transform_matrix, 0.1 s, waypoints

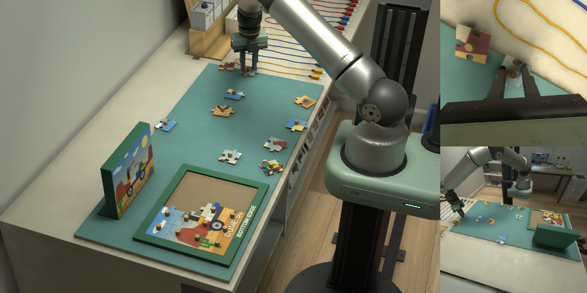R -384 -463 35, 0 0 -100, -56 83 0, 28. Camera 1342 67 1115, -74 -27 -62, -34 94 -1
matrix: -0.827 -0.562 -0.004 -0.384 -0.562 0.827 0.001 -0.463 0.003 0.003 -1.000 0.035; gripper: 0.028

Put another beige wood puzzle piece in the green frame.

matrix: -0.827 -0.563 -0.004 -0.384 -0.563 0.827 0.001 -0.464 0.003 0.003 -1.000 0.032
